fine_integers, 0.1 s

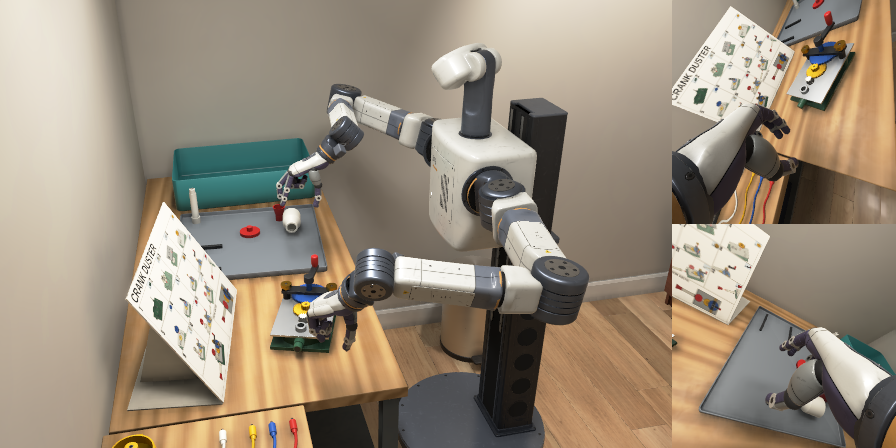R 473 -159 171, 17 11 -98, 97 -18 15, 73, tips 14 3 124, 24 91 128, 5 91 126, -10 40 66, -22 39 60. L 489 411 132, 0 0 -100, -64 77 -1, 40, tips 15 -20 124, 23 -75 125, 6 -75 125, -10 -41 65, -22 -39 59. Base. Camera 677 1453 926, -16 -88 -45, -98 20 -2
47255,-15904,17132,23713,20023,3166,7332,1427,256,12393,2444,9111,12824,550,9063,12583,-985,4013,6619,-2163,3913,5978,48909,41105,13207,-10632,29530,-81,4004,1483,-1960,12419,2343,-7464,12508,615,-7464,12542,-1021,-4069,6549,-2150,-3866,5939,0,0,0

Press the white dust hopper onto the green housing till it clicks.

46860,-21203,16248,23444,20153,3833,7415,1446,297,12422,2373,9367,12543,628,8993,12506,-994,4034,6564,-2116,3919,5949,48884,41103,13195,-10629,29530,-59,4022,1495,-1938,12421,2341,-7470,12506,612,-7471,12538,-1027,-4073,6526,-2137,-3889,5855,1,-3,1
